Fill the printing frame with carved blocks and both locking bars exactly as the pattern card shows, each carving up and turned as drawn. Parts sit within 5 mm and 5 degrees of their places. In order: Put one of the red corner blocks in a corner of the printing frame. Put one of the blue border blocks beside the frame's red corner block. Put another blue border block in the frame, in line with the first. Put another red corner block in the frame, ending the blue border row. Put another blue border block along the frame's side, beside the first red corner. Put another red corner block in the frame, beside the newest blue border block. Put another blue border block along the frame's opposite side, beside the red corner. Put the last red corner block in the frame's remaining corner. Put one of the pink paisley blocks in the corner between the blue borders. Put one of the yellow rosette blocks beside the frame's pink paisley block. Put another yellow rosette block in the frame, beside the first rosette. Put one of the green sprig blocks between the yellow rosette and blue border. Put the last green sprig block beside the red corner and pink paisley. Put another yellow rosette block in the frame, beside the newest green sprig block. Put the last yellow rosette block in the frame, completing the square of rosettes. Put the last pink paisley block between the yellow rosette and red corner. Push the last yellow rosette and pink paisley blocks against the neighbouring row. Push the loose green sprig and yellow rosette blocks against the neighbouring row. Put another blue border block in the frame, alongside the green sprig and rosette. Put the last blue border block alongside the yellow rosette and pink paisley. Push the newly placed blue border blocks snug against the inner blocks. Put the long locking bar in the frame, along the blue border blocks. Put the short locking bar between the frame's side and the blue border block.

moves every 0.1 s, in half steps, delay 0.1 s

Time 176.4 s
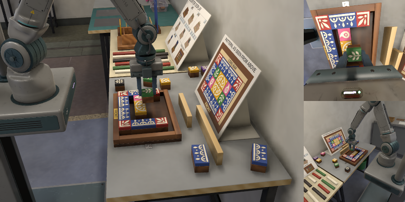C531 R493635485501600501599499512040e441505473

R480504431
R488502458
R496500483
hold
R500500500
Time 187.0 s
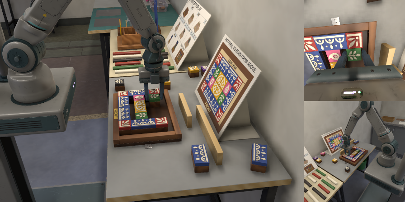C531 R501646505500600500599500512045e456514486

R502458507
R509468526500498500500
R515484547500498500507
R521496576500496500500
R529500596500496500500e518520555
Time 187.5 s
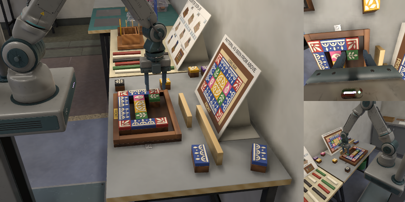C531 R504640514500600500599500513052e454513490

R532500607500496500500
R531504608500496500500
R530506600
R526508586501496498500
R519506561
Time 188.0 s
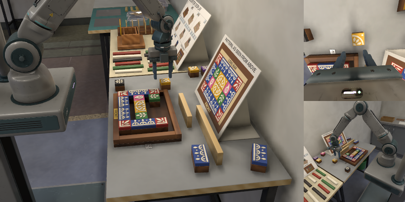C531 R512641540500600500599500516052e460520504

R510504538
R505502515
R502502504500500500500
hold
hold
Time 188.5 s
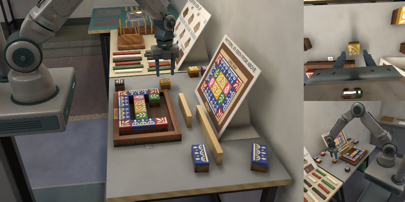C531 R513642545500600500599499517052e461522507

R500518500
R500536500
R500548500
R500542500
R500528500
R500512500
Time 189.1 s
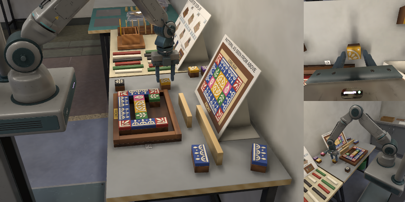C531 R513651545500600500599500517052e465528509

hold
R498500499
R498500499500500500460
R501500498500500500460
R501500498500500500460
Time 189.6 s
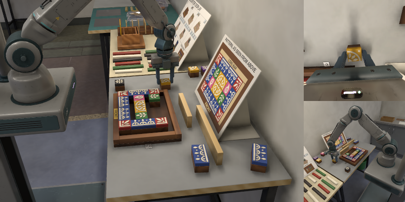C531 R513652545501600500599499517040e465528509

R500500500500500500490
R500500500500500500490
R500500500500500500490
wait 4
R498480499
R498460496
R496440480
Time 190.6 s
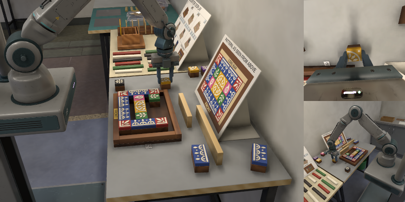C531 R513648544501600500599499517040e463525508

R491434458
R485438429500502500500
R480450407500504500500
R476470393
R476484390499504502500
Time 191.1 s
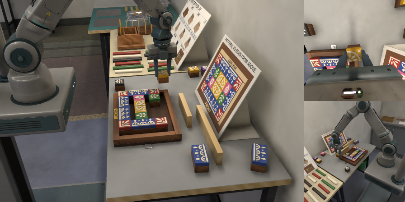C531 R509635526501600500599499516040e454513495

R477496388499504502500
R476502390500504500500
R478506397500504500500
R480506409
R485506437
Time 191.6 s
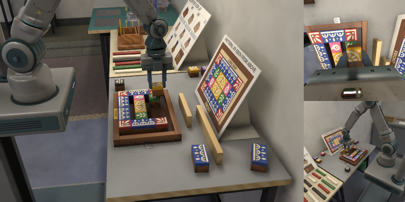C531 R503635499501600500599499512040e449509482

R492504464
R497502485
R500500494500502500500
hold
hold
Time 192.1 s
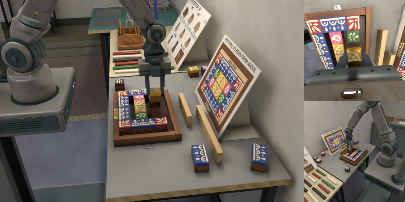C531 R502636494501600500599499512040e448508480

R502510501
R502520501
R500536500
R500546500
R500550500
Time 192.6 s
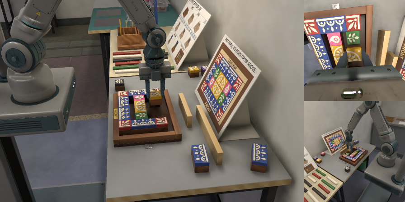C531 R502642494501600500599499511040e453512480

R500542500
R499526502
R499512504
R500504503
R500504500500500500514
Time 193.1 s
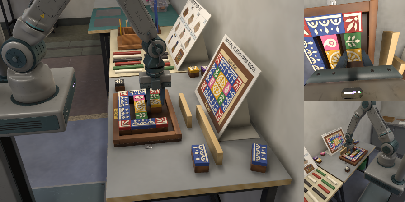C531 R502648495501600500599499511040e457515481

R500502500500500500505
hold
hold
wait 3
R500488500
R500474500
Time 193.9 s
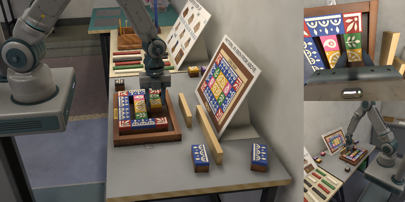C531 R502649495501600500599499511045e457515481

R502462501
R503458508
R516470530
R531484553502498501504
R548496583504496501500
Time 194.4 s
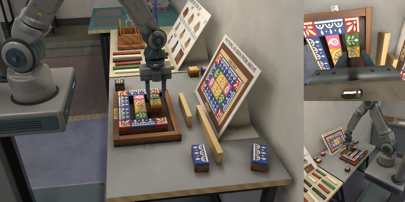C531 R504640498501600500599499512045e453512483

R560498602
R566500614504498501500
R567500618504498501500
R569500617506498500500
R567500618506498500500e539552562
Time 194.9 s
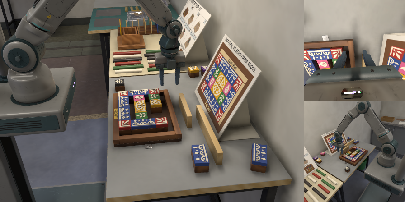C531 R520640525499600504599500514049e464523494

R567500618506498500500e538558564
R567500618504496498500e539568562
R567502615504496498500e540578561
R566504614506498500500
R564506607506498500500
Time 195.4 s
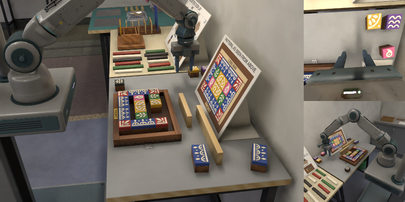C531 R537640555499600507599500517049e474541511

R555508592
R539506565
R524504539503500500500
R511502515
hold
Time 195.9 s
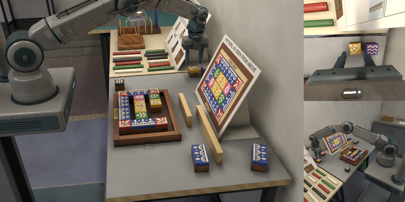C531 R547641573498599510598500517049e478558521

hold
R500498500
R500502500
R500518500
R500536500
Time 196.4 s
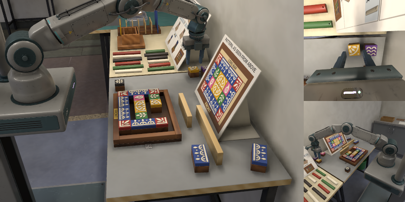C531 R547642573499599510598499517049e478558521

R500546500
R500544500
R500528500
R500512500
hold
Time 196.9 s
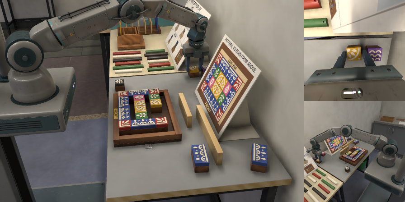C531 R547651574499599510598500517049e479563521

hold
R500500500500500500460
R500500500500500500460
R500500500500500500460
hold
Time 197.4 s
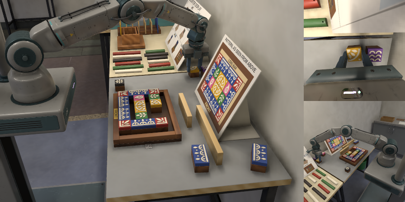C531 R547651574499599510598500517040e479563521

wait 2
R500488497
R498476493
R495468475
R489468451
R482470416
R473472390500502500500
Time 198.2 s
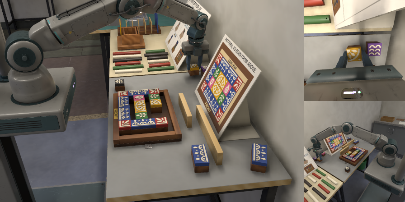C531 R546646567499599510598499517040e478551514

R466474374
R461474374499502502500
R455476374499502502500
R451476376
R445478377500502500500
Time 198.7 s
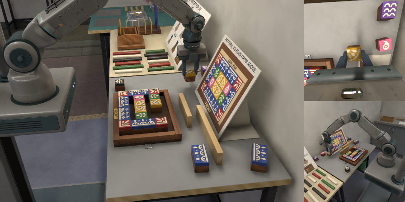C531 R537639535499599510599499515040e471530494

R441480381
R436486384499504502500
R430488388
R426492389
R424496392500502500500
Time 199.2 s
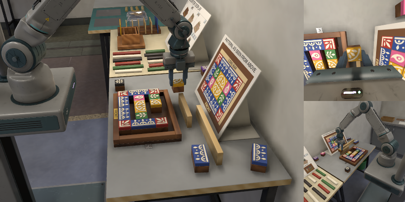C531 R520635505500599510599499513040e458516477

R424500401
R430502416499502502500
R450502441
R470502467
R488500487
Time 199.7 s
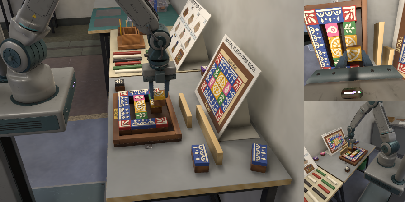C531 R504636485500600510599499512040e448510468

hold
hold
hold
R500510500
R500520500
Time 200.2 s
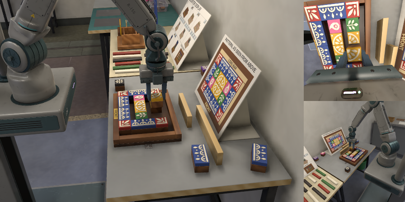C531 R503636484499600510599499512040e448510468

R500536500
R501546498
R500550500500502500500
R500542500
R499526502
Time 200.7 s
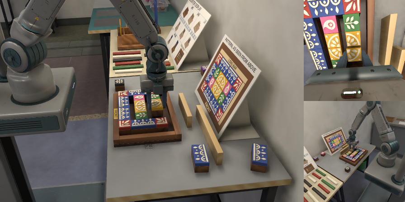C531 R503647484499600510599500511040e455516468

R499512502
R502504501
R502502501500500500514
R500502500500500500505
hold
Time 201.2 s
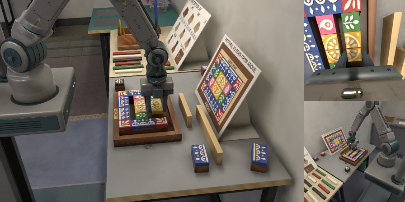C531 R504649484499600510599499511054e456517468

hold
hold
hold
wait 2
R500488500
R500474500
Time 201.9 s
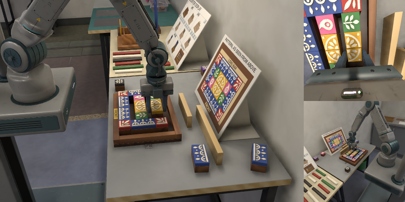C531 R503649484499600510599500511045e456516468

R500462500
R500458500
R500468500
R500482500
hold
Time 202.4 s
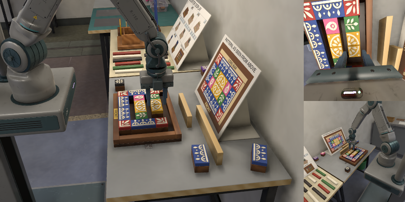C531 R503640484500600509599499511045e451512468

hold
hold
B504500500
B517500500
B533500500
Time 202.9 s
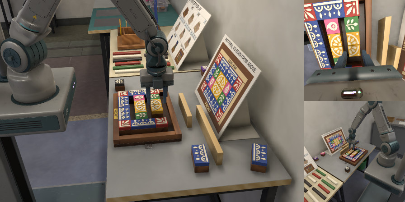C531 R505640484500600510599499511045e453512468

B545500500
B547500500
B538500500
B521500500
hold
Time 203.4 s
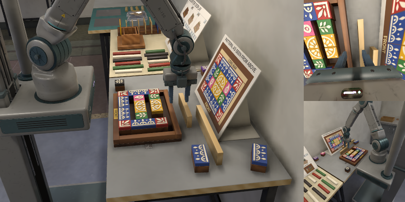C531 R525640486499600510599500511045e472512470

hold
hold
hold
hold
hold
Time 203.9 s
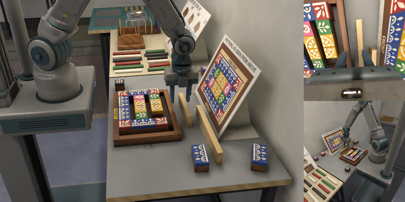C531 R525640486499600510599499511045e472512470

R493500515500504500513
R484500534500510497500
R467498572498522496500
R454498603498532493500
R454500624497540492500
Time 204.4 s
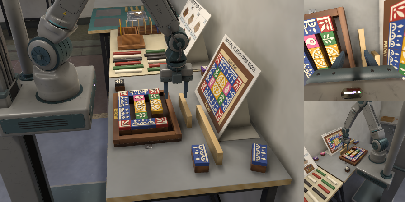C531 R519640499504600509600497497058e469509480

R463500626495544490500
R477500622495546490500
R492498614495548490500
R511500604494550492500
R527500594491550492500
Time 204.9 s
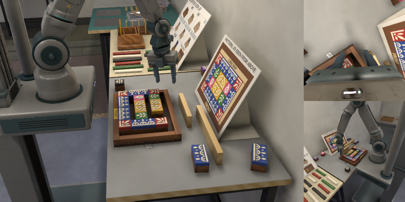C531 R514640529514599501590488458058e463508509

R544500580491548492500
R561498568491548492500
R581500553491548495500
R598500545491548495500
R616502531490548497500
